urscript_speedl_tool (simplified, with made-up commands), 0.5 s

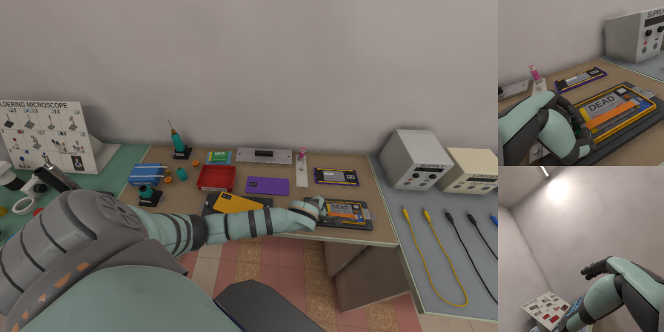R 472 500 -107, 55 -8 83, 76 -36 -54, 81, tips 13 -10 103, 18 89 104, 3 90 105. L 229 635 320, 52 85 -10, -15 -2 -99, 3, tips 15 -28 91, 15 -50 92, 5 -37 55. Base. Head 37 45. Camera 658, -4 76 65, 100 5 0

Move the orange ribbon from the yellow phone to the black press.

right: speedl(in_tool([0.000, 0.000, 0.000, 0.00, 0.00, 0.00]), a=5)
right: rq_move(0)
right: set_thumb([0.000, 0.000, 0.000])
right: set_index([0.000, 0.000, 0.000])
right: set_middle([0.000, 0.000, 0.000])
left: speedl(in_tool([0.001, 0.000, -0.002, 0.00, 0.00, 0.00]), a=5)
left: rq_move(255)
left: set_thumb([-0.003, 0.021, 0.015])
left: set_index([-0.004, -0.018, 0.016])
left: set_middle([0.000, -0.002, -0.004])
set_base([0.000, 0.000, 0.000])
set_head([0.00, 0.00])
